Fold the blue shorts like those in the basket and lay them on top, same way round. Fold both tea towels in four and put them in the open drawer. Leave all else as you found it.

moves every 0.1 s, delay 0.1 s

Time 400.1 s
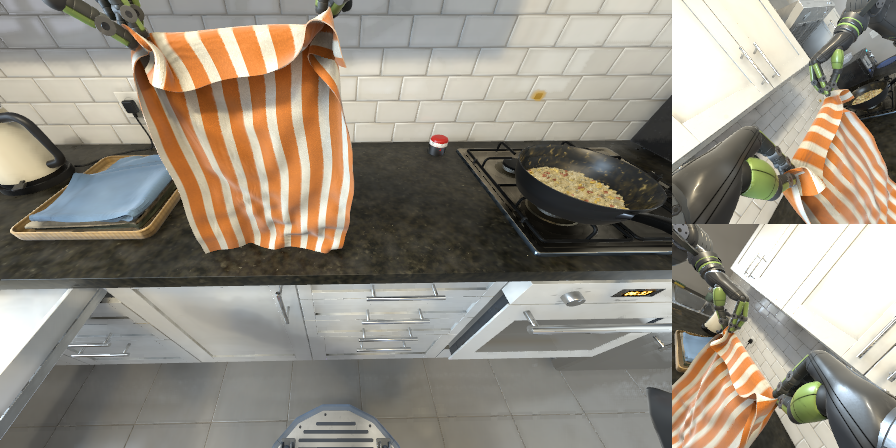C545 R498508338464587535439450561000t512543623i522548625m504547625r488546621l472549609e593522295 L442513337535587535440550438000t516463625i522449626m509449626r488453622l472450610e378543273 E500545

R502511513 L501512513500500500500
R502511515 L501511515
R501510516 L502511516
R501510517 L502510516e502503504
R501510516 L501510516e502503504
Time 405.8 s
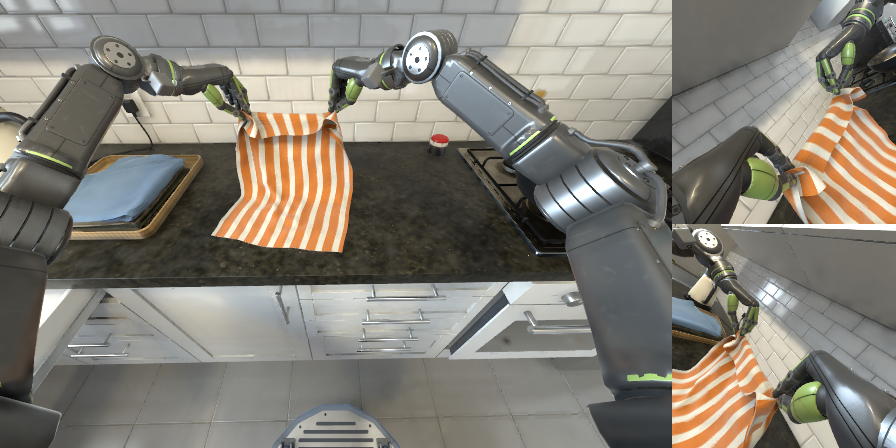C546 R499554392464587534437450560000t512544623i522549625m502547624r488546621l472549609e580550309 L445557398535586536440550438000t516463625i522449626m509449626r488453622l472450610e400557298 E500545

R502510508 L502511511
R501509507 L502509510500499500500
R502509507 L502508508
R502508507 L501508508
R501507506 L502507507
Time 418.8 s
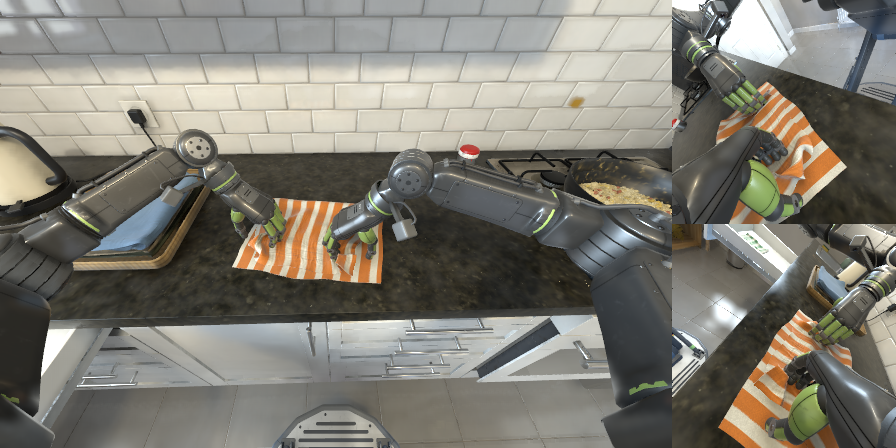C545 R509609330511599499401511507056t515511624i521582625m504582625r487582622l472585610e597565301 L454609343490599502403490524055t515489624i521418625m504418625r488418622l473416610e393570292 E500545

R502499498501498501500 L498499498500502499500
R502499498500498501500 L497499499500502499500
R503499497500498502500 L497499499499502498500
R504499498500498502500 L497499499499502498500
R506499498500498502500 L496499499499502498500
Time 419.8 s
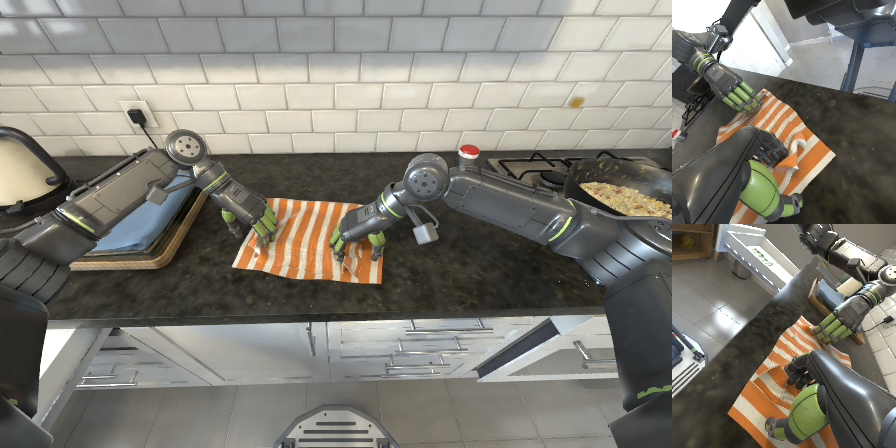C545 R513609329504600500400504501055t515511624i521582625m504582625r487582622l472585610e602567298 L450609343497600501405497531055t515489624i521418625m504418625r488418622l473416610e392571291 E500545

hold
hold
R504500498 L496499499
R508500497 L492499499
R510499497500500501500 L491500498500500499500
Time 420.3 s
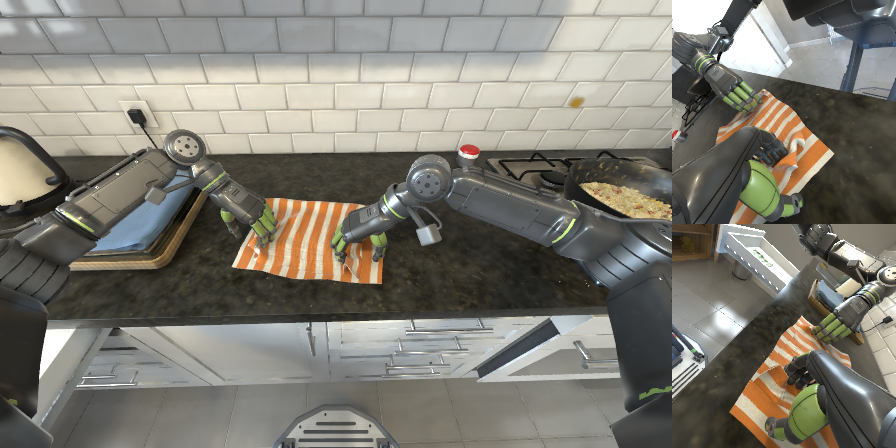C546 R514609328503600500400503501055t515511624i521582625m504582625r487582622l472585610e602567297 L449609343497600501405497531055t515489624i521418625m504418625r488418622l473416610e392571291 E500545

R510499497 L491500498
R511500496500500501500 L490500499499500499500
R512500496500500502500 L490499499499500499500
R513499496 L489499498500500499500
R514499495500500501500 L488499498500500499500
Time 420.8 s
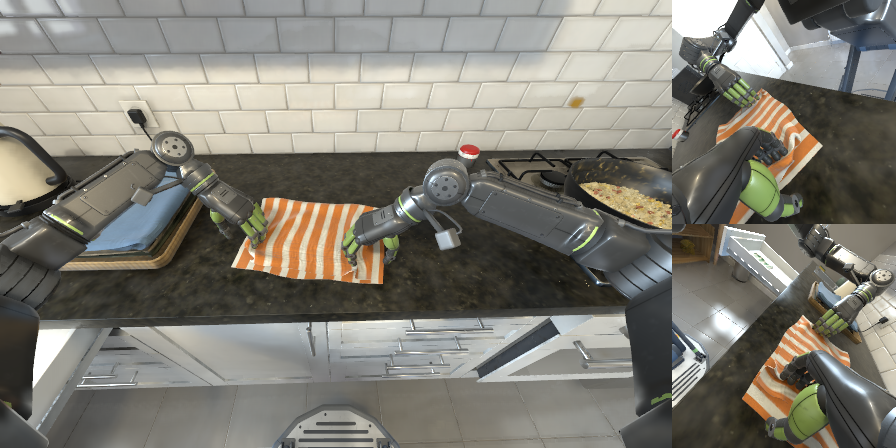C545 R520609327500600500400500501055t515511624i521582625m504582625r487582622l472585610e608568292 L443609343499600500405499532056t515489624i521418625m504418625r488418622l473416610e389572288 E500545

R515500494500501500500 L487499497
R516500494 L486499496
R517499495500501500500 L486499496
R516499495500502500500 L487499496
R513499496500502500500 L490499497
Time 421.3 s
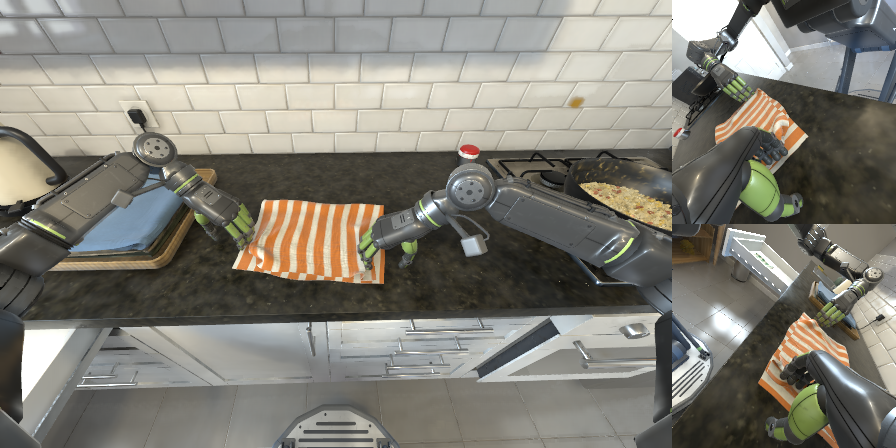C545 R528609324500600500400500502055t515511624i521582625m504582625r487582622l472585610e614568287 L436609342500600500405500531056t515489624i521418625m504418625r488418622l473416610e387571285 E500545

R510498498500502501500e506496493 L493498498500499499500
R507495499500502501500 L495495498500498499500
R506492499500502501500 L496492499500498499500
R505489500500502501500 L497489499500498499500
R504488501500502501500 L498487499500498499500
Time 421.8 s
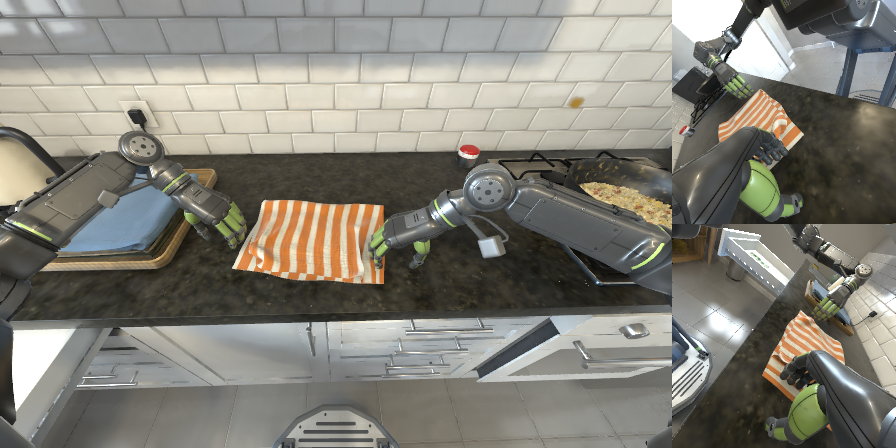C545 R532607324498600500400498507055t515511624i521582625m504582625r487582622l472585610e618567282 L433607341502600500404502529056t515489624i521418625m504418625r488418622l473416610e385571283 E500545

R503487501500502501500 L499486500500498499500e499492501
R503486501500502501500 L499486500499498499500
R502486501500502501500 L499487500499498499500
R501487501500502501500 L500487500500498500500
R501491500 L500492499
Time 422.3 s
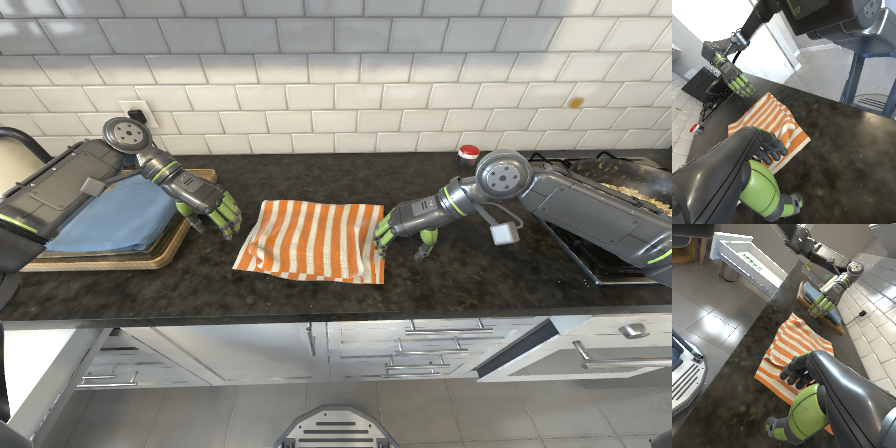C545 R534600325497600500401497510055t515511624i521582625m504582625r487582622l472585610e619565281 L432601342503600499403504525056t515489624i521418625m504418625r488418622l473416610e384568283 E500545

L500497499
R500499499
hold
R499499501 L501498498
R497497509 L506497496500499500500
R495495518 L510495493
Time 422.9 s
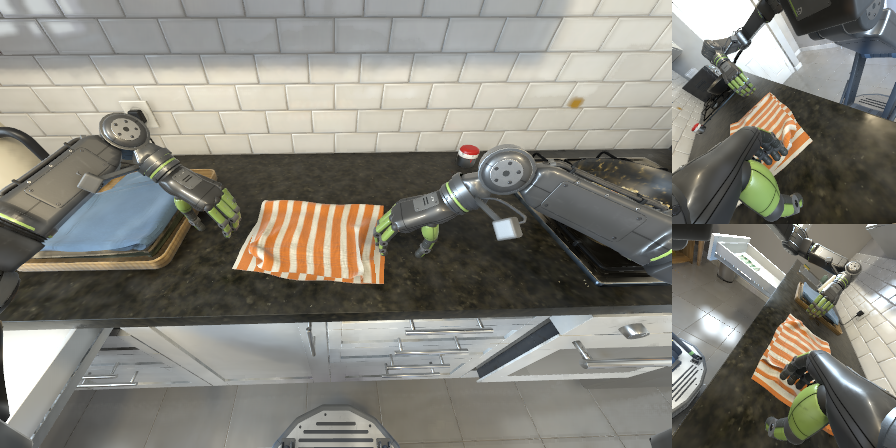C545 R533599326496600500401496511055t515511624i521582625m504582625r487582622l472585610e618564282 L432599341503600499403503525056t515489624i521418625m504418625r488418622l473416610e384567283 E500545

R493495522 L513495492500498500500
R492495523501500499500 L515495492
R490496523501499499500 L516496491500498500500
R488496524 L518496491500497500500
R487496525e480494519 L520497491500497500500
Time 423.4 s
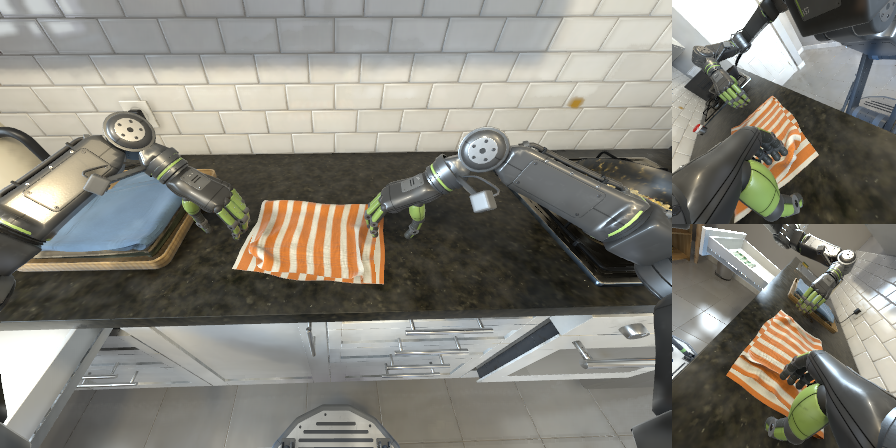C545 R529597339497600500401497510055t515511624i521582625m504582625r487582622l472585610e608564293 L440597337503600499402503521056t515489624i521418625m504418625r488418622l473416610e383567282 E500545

R485497525500500499500e478494519 L522497491501498500500
R483498524 L523498491500498501500
R482499523 L525498492500497501500
R481498523501499500500 L527498493500497500500
R479499521 L528499493500497500500e506499507
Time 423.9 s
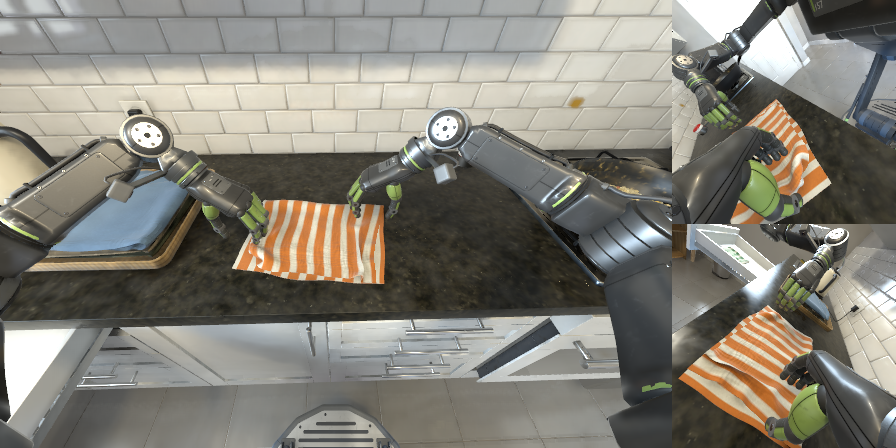C545 R520596352498600500400498510055t515511624i521582625m504582625r487582622l472585610e598562301 L451596334502600500401502516056t515489624i521418625m504418625r488418622l473416610e385568284 E500545

R477501518 L528502494500497500500e508499509
R476503516 L528503495
R475505515500499499500 L528505495500498500500
R474506513 L529506496
R474507511 L527507497501498500500
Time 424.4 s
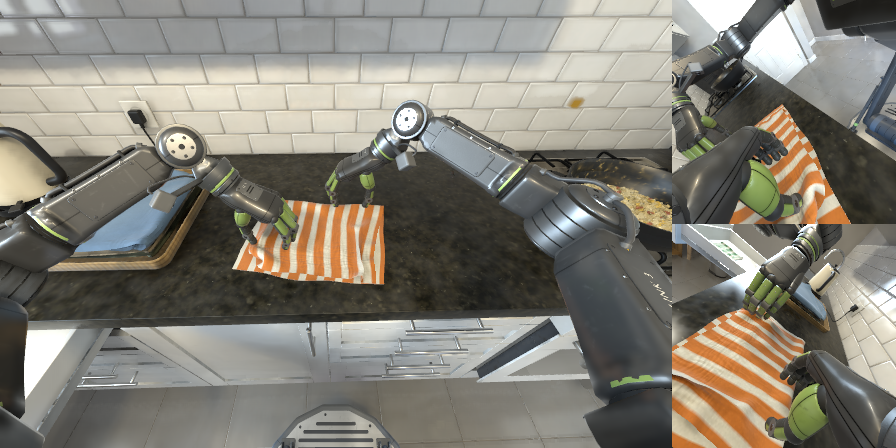C546 R506598363499600499400499508055t515511624i521582625m504582625r487582622l472585610e578562310 L468599331501600499401501511056t515489624i521418625m504418625r488418622l473416610e391569290 E500545

R476508509 L526507497501498500500
R477508507 L525508497500498500500
R477508506 L523508498
R478508505501499500500 L522508499500499500500
R480507503 L520507499e510500508
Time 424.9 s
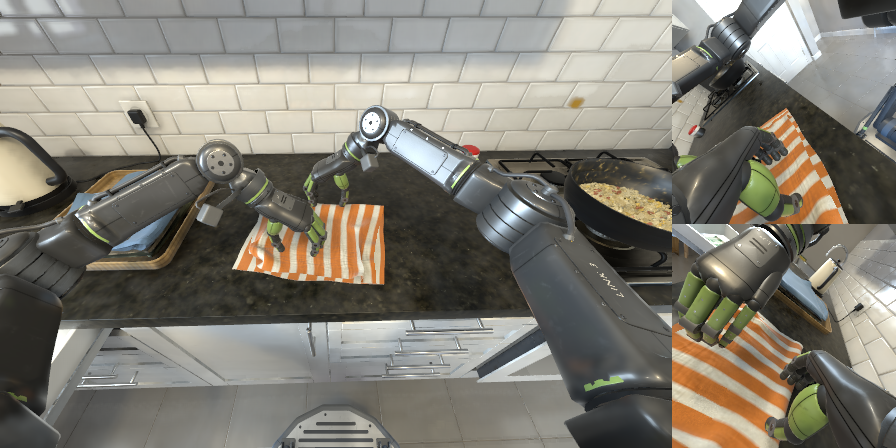C546 R493603368499600500400499508055t515511624i521582625m504582625r487582622l472585610e566563312 L481603330501600500400501509056t515489624i521418625m504418625r488418622l473416610e397572294 E500545

R488503501 L513504499501499500500e506499505
hold
hold
hold
R501499499
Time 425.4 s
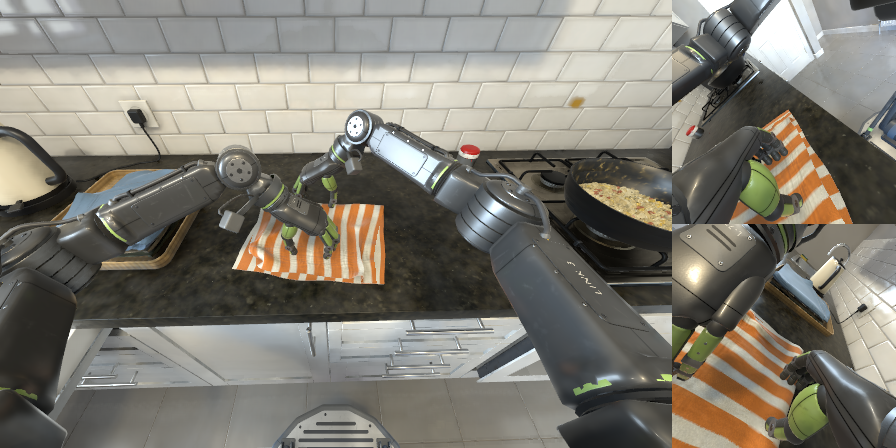C546 R488605369499600500400499507055t515511624i521582625m504582625r487582622l472585610e560563313 L486605330501600500400501507056t515489624i521418625m504418625r488418622l473416610e399571296 E500545

hold
R501501499 L500500499
R501503498 L500503498
R502505498 L500506498
R502507498e500502500 L500507498
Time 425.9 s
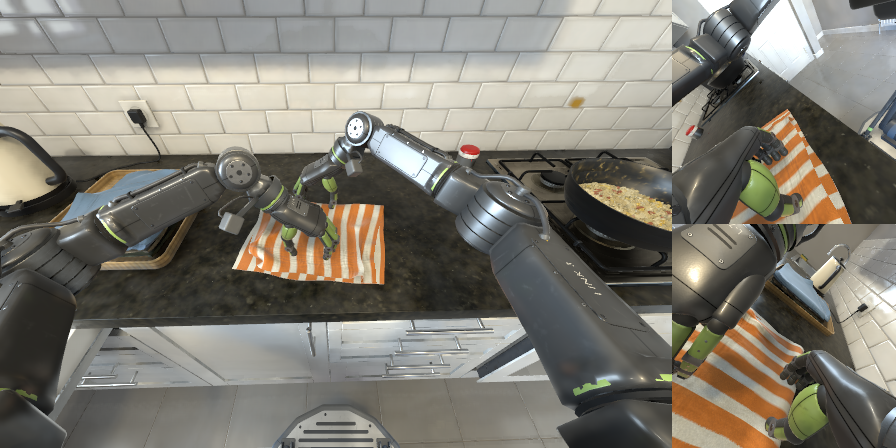C546 R488606369499600500400499507055t515511624i521582625m504582625r487582622l472585610e560564313 L486606330501600500400501507056t515489624i521418625m504418625r488418622l473416610e399572296 E500545

R502508498e501500500 L500508498
R502508498e500503500 L500508498
R502507499 L500508498
R502506499 L500506498
R502504498 L500504498
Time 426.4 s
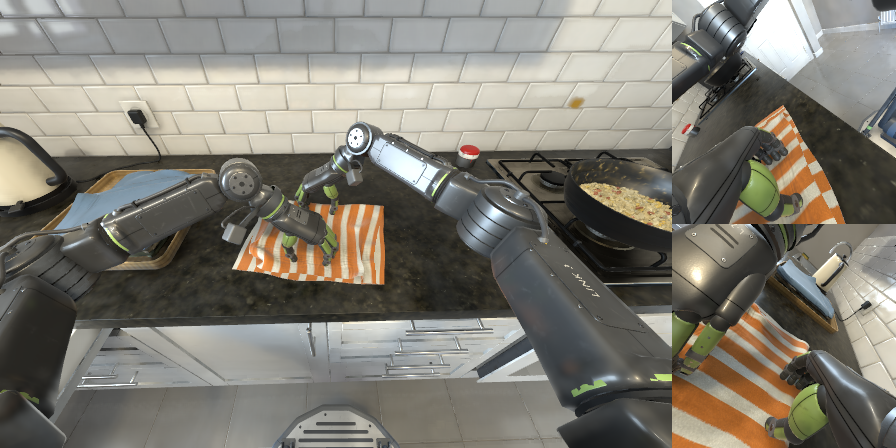C546 R489611369499600500400499507055t515512624i521582625m504582625r487582622l472585610e561566313 L485611329501600500400501507056t515489624i521418625m504418625r488418622l473416610e399574295 E500545

R502502498 L500503498
hold
L500503499499500500500i501500500
Lt501499500
hold
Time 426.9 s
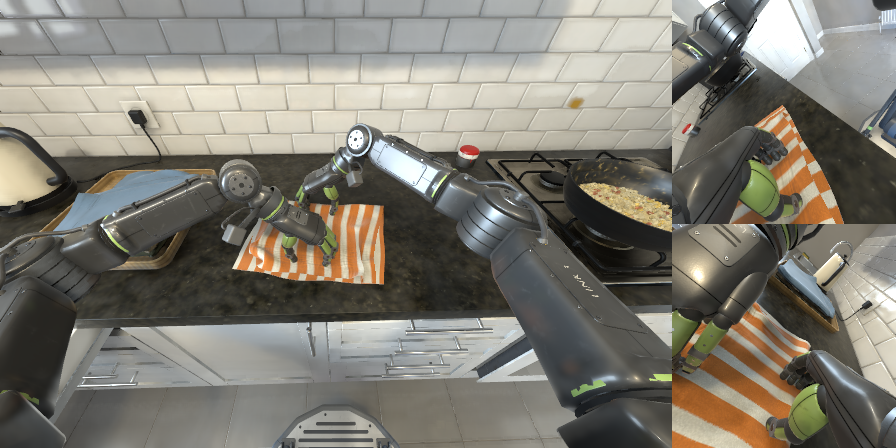C545 R489611369499600500400499507055t514512624i521582625m504582625r487582622l472585610e561566313 L485611330501600500400501507055t514488624i521418625m504418625r488418622l473416610e398575295 E500545

Lm500501501
Rt501505500i500495500m500495500r500495500l501496500 Lt501495500i500505500m500505500r500505500l500503500
hold
Ri500495500m500495500r500495500 Li500505500m500505500r500505500l500503500
Rt501505500i500495500m500495500r500495500l500497500 Lt500495500i500505500m500505500r500505500l500503500
Ri500495500m500495500r500494500l500497500 Li500505500m500505500r500505500
Rt501500500i500495500m500495500r500494500l500497500 Lt500501500i500505500m500505500r500505500l500503500
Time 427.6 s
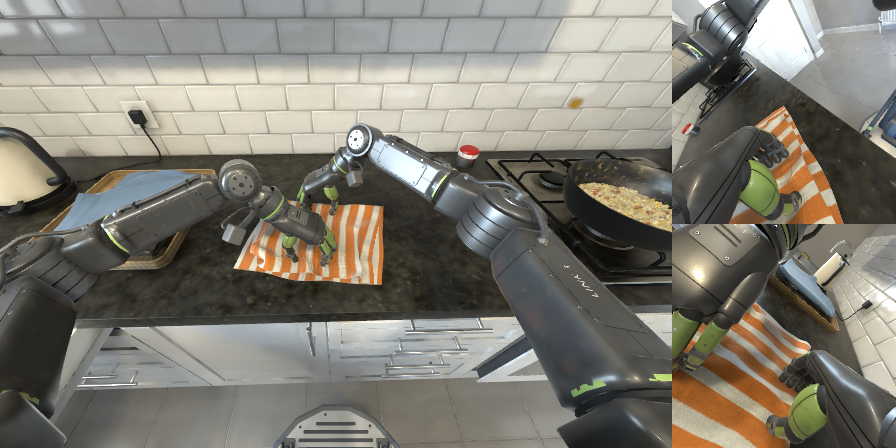C545 R489611369499600500400499507046t514514624i521576626m504576625r487576622l473580610e561566313 L485611330501600500400501507048t515486624i521423625m504423625r488424622l473420610e398575295 E500545

Ri500495500m500495500r500494500l500497500 Li500505500m500505500r500505500l500503500
Ri500494500m500495500r500494500l500497500 Li500505500m500505500r500505500
Ri500494500m500495500r500494500l500497500 Li500505500m500505500r500505500l500503500
Ri500494500m500495500r500494500l500497500 Li500505500m500505500r500505500l500503500
Ri500494500m500495500r500494500l500496500 Li500505500m500505500r500505500
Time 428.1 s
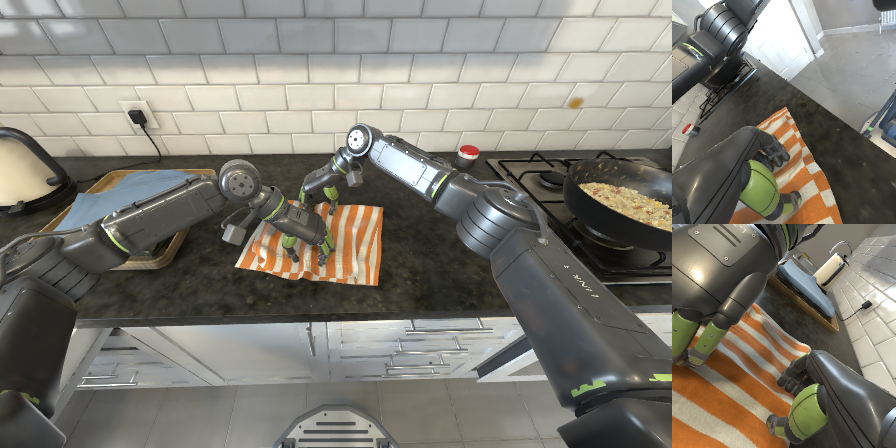C545 R489611369499600500400499507038t515515624i521568626m504567625r487565622l473575610e561566313 L485611330502600500400502507040t514486624i521430625m504431625r488433622l473425610e398575295 E500545

Ri500494500m500495500r500494500l500496500 Li500505500m500505500r500505500l500503500
Ri500493500m500495500r500494500l500496500 Li500505500m500505500r500505500l500503500
Ri500493499m500495500r500494499l500495500 Li500505500m500505500r500505500l500504500
Ri500493499m500495500r500494499l500495500 Li500505500m500505500r500505500l500505500
Ri500494500m500495500r500494500l500494500 Li500505500m500505500r500505500l500505500
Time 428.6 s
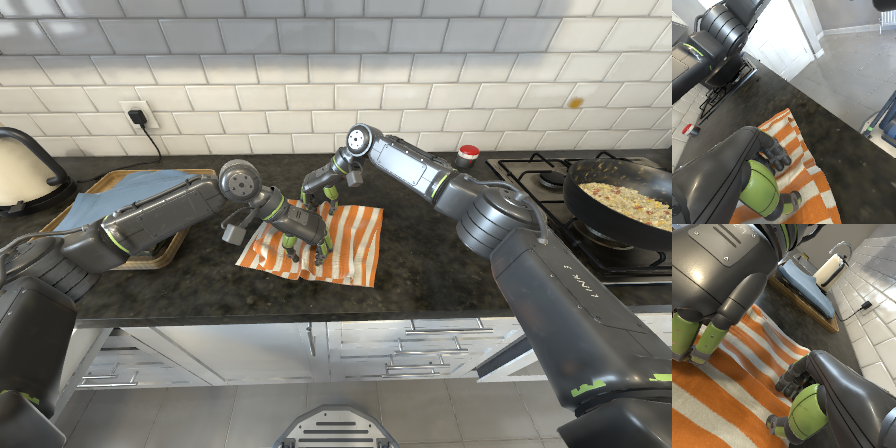C545 R489611369499600500400499507030t515514624i521559626m504560625r487556622l472569610e561566313 L486611330502600500400502507034t514486624i521437625m504437625r488440622l473429610e398575295 E500545

Ri500495500m500495500r500495500l500494500 Li500505500m500505500r500505500l500505500
Ri500494500m500495500r500495500l500494500 Li500505500m500505500r500505500l500506500
Ri500494499m500495500r500496500l500494500 Li500505500m500505500r500505500l500506500
Ri500493498m500495500l500494500 Li500505500m500505500r500505500l500506499
Rm500495500l501494500 Li500505500m500505500r500505500l500506499
